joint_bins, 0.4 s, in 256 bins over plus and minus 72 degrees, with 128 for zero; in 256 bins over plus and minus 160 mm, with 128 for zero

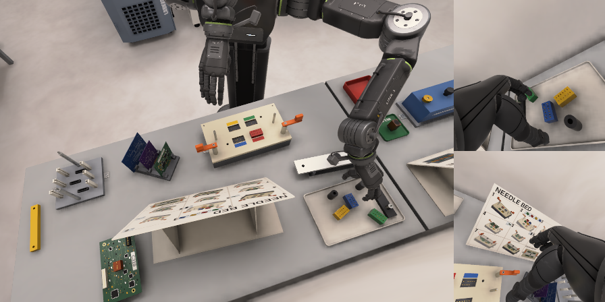R joints 141 11 -114 102 100 -67 86, 473 39 343, 0 0 -100, 100 0 0, 81, tips 13 -10 103, 18 89 104, 3 90 105, -11 90 102, -24 88 86. L joints 106 60 -124 86 60 -64 89, 582 453 104, 0 -1 -100, -64 -77 1, 66, tips 12 0 104, 20 -78 105, 5 -79 105, -8 -33 55, -18 -33 50. Torso joints 737. Base. Camera 875 169 794, -44 -16 -89, -22 97 -7

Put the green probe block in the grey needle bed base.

128 128 128 128 128 128 128 255 128 128 128 128 128 128 128 128 128 128 128 128 128 128 128 111 116 137 81 143 142 103 208 128 128 128 128 128 128 128 128 128 128 128 128 128 128 128 128 128 128 128
